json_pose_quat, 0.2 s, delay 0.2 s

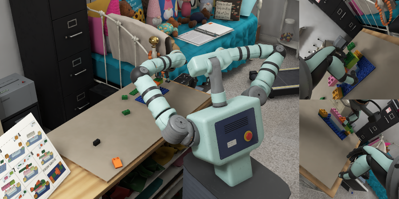R 461 -180 95, 0 0 -100, 93 37 0, 50, tips 13 8 104, 20 71 106, 5 70 105. L 598 -16 87, 4 1 -100, -95 -31 -4, 28, tips 13 -11 90, 13 -68 87, 5 -36 62. Base. Camera -897 1015 1092, 72 -46 -53, -54 -84 -1
{"right": {"position": [0.461, -0.180, 0.095], "rotation": [0.001, 0.561, 0.828, -0.001], "gripper": 0.050, "thumb": [0.013, 0.008, 0.104], "index": [0.020, 0.071, 0.106], "middle": [0.005, 0.070, 0.105]}, "left": {"position": [0.598, -0.016, 0.087], "rotation": [0.016, -0.809, 0.588, -0.014], "gripper": 0.028, "thumb": [0.013, -0.011, 0.090], "index": [0.013, -0.068, 0.087], "middle": [0.005, -0.036, 0.062]}, "base": [0.000, 0.000, 0.000]}

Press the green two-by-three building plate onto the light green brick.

{"right": {"position": [0.463, -0.180, 0.095], "rotation": [0.000, 0.561, 0.828, -0.001], "thumb": [0.012, 0.008, 0.104], "index": [0.019, 0.071, 0.105], "middle": [0.005, 0.071, 0.105]}, "left": {"position": [0.598, -0.016, 0.072], "rotation": [0.002, -0.809, 0.588, 0.001], "gripper": 0.027, "index": [0.012, -0.066, 0.096], "middle": [0.005, -0.037, 0.062]}}
